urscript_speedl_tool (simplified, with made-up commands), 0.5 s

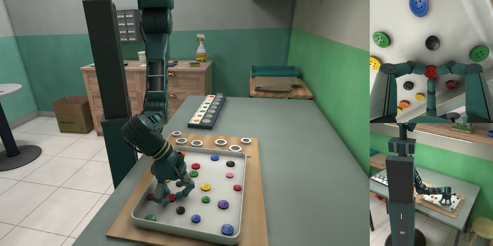R -62 491 555, 0 100 0, -100 0 -4, 25, tips 0 -21 136, 18 10 136, -18 11 137. Base. Camera 509, -2 41 91, 100 4 0

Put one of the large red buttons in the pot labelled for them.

speedl(in_tool([0.000, 0.000, -0.045, 0.00, 0.00, 0.04]), a=5)
rq_move(237)
set_thumb([0.000, 0.000, 0.000])
set_index([-0.002, -0.002, 0.000])
set_middle([0.002, -0.002, 0.000])
set_base([0.000, 0.000, 0.000])
